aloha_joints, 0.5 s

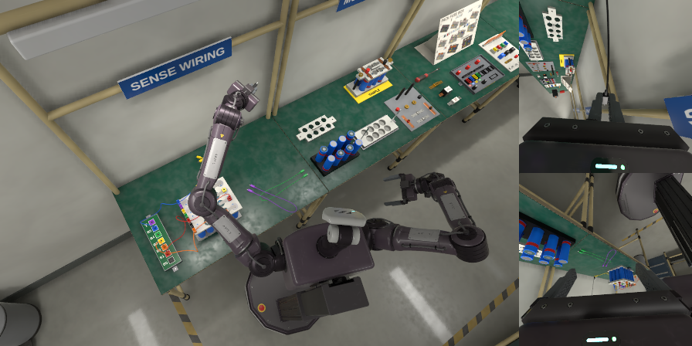R joints 32 147 -62 122 -19 68 46, 268 -420 285, 23 63 -74, -94 34 0, 110. L joints 124 37 -85 66 -60 16 77, 694 131 594, 70 -53 -48, 70 64 32, 11. Torso joints 672. Base. Camera -94 343 1560, 40 -15 -91, -22 -97 7
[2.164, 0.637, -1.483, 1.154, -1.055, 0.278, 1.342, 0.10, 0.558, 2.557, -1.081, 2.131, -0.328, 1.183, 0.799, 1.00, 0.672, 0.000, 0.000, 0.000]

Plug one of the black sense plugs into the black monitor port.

[2.208, 0.607, -1.469, 1.096, -1.053, 0.270, 1.351, 0.00, 0.559, 2.557, -1.080, 2.131, -0.329, 1.183, 0.800, 1.00, 0.672, 0.000, 0.000, 0.000]
